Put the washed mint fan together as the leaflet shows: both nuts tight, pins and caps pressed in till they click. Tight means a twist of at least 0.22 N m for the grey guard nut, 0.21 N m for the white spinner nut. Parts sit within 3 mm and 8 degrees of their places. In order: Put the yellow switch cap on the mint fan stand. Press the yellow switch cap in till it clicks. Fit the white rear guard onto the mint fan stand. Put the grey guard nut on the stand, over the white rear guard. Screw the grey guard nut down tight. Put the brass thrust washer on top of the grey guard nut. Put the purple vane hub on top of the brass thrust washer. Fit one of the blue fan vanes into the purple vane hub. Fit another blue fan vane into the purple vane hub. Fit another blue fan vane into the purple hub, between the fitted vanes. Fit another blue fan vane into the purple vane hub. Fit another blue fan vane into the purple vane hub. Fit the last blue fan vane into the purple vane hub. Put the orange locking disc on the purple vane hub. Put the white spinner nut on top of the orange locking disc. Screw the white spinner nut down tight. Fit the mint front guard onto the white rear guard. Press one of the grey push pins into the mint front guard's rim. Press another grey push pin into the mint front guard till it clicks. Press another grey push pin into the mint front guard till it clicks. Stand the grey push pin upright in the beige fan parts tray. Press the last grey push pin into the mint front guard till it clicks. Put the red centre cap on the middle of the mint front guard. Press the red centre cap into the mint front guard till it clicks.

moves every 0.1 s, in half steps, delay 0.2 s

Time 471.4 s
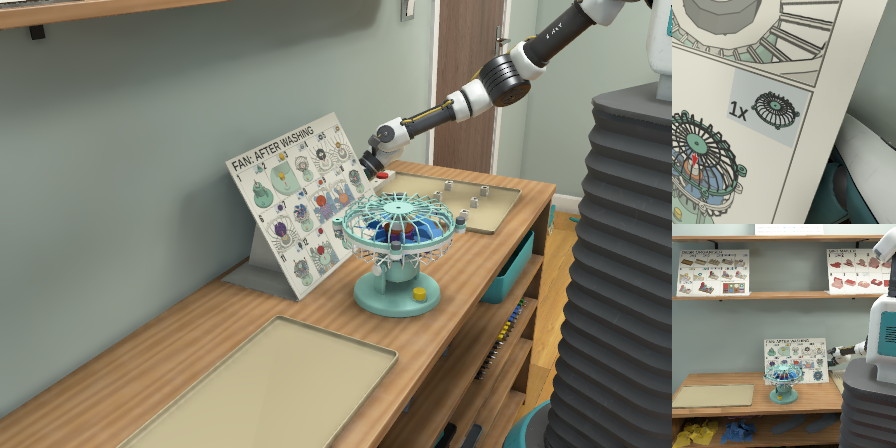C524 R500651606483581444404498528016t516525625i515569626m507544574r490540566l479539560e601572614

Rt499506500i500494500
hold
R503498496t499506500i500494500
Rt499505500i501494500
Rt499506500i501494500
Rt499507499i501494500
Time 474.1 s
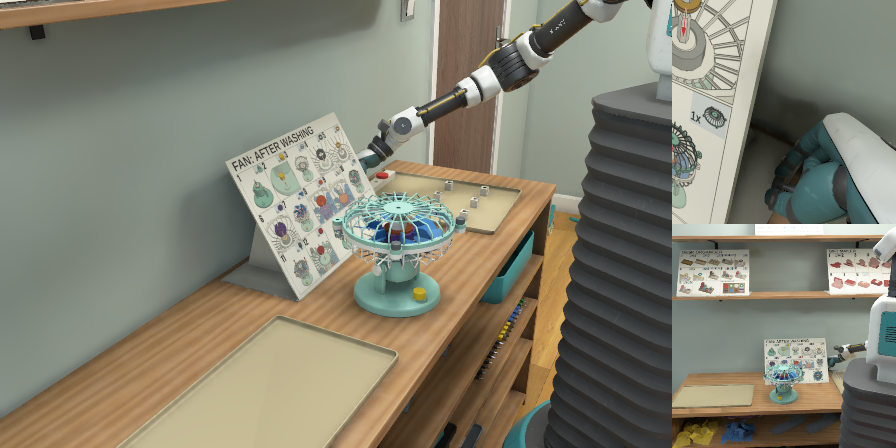C524 R507643616482581445404498529004t516533625i516560626m507544566r490542559l478541553e611564631

hold
hold
R501494494
R503494496
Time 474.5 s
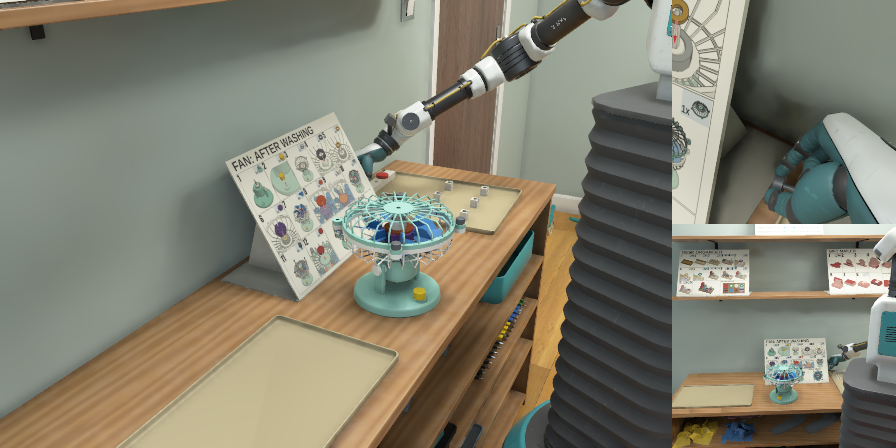C524 R510642619482581445404498529004t516533625i516560626m507544566r490542559l478541553e612561634

R512496500502504498500
R523494498504510499500
R527492495505512497500i501492497m500500501r500500501l501499501
R528488491502510498500
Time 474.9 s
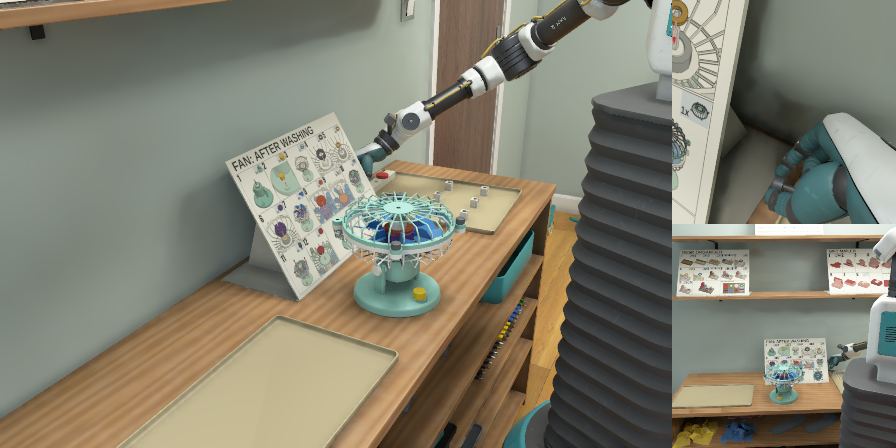C524 R511642619482582446405499530004t516533625i516560626m507544566r490542559l478541553e615562635

R526490493502510498500i501493498
R527492495502512498500t501508498i501492498r500500499
R529490495505514497500t501507498i501493498m500500499
R536492495505514497500
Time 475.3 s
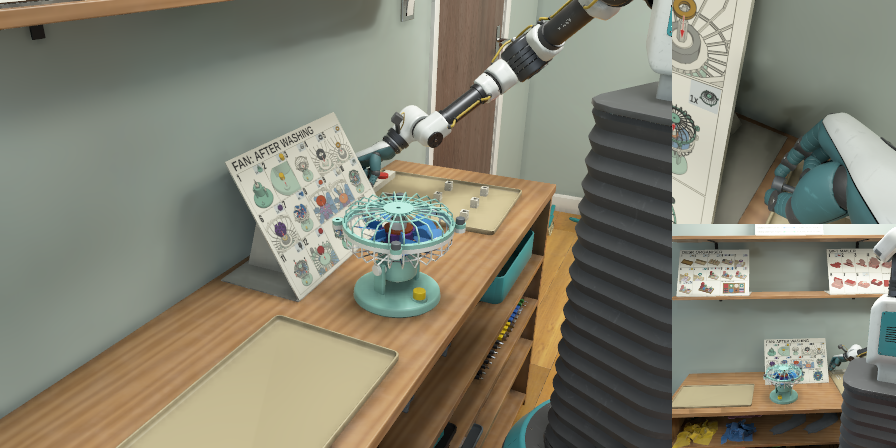C524 R516641619479584450407499538005t516532625i516559626m507544567r490542559l479540554e621562638

R536490495505516497500t501508498i501492498l500501499
R537492497505516497500t501509497i501491497m500500499r500501499
R541490498505518497500t502511497i502489496m500501498r500501498l500501498
R556492496507526493500t502512497i502488496
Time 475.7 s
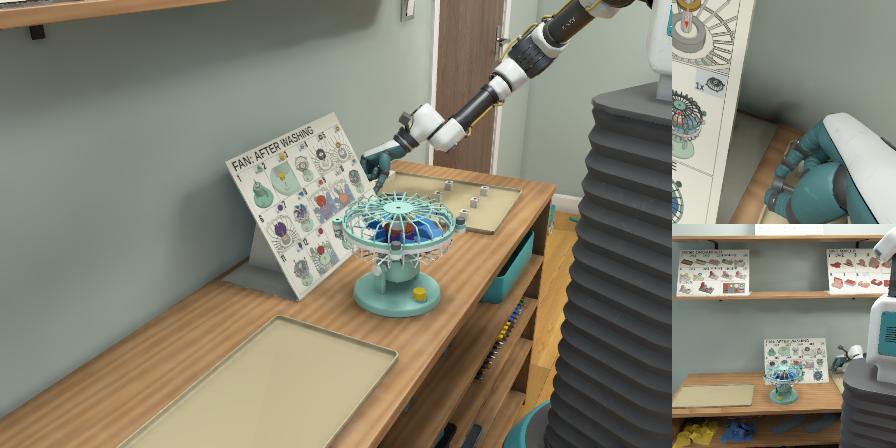C524 R523640619476586456412500548004t516532625i516559626m507544566r490542559l479541553e625559642

R568490495509532494500i502488496m500500498r500501498
R576492494509534494500t501513496
R579496493507534495500
R585502492502534498500i502487496
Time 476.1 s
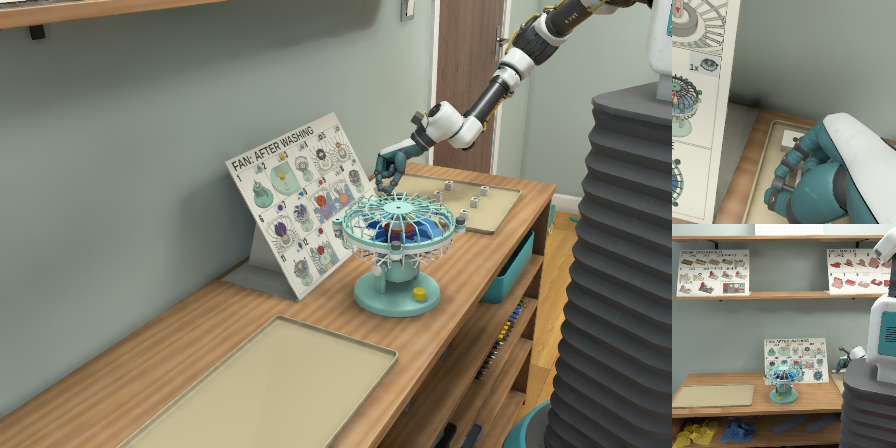C524 R535639619471589466423500564004t517533625i516559626m507545563r490543556l478541551e630551647

R589506491498534502500
R590510489495532505500
R580510487495528505500
R565510488497522504500t501511497i502488496
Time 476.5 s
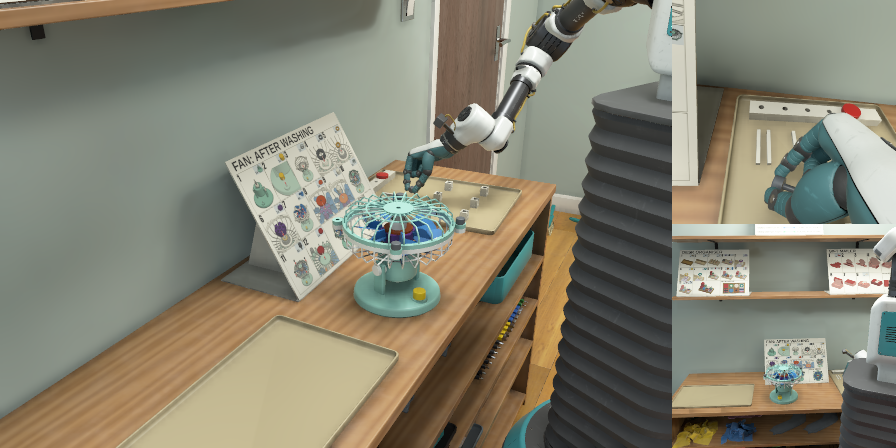C524 R552639617464590474441499581004t517533624i516559626m507545563r490543556l478541551e643555647

R551508489497518504500t500507498i501491497
R536506491498514502500t500505499i501493498m499500501r499499501
R526504493498510502500m499500502r500499502l500500501
Rm500500503r500499502l500499502
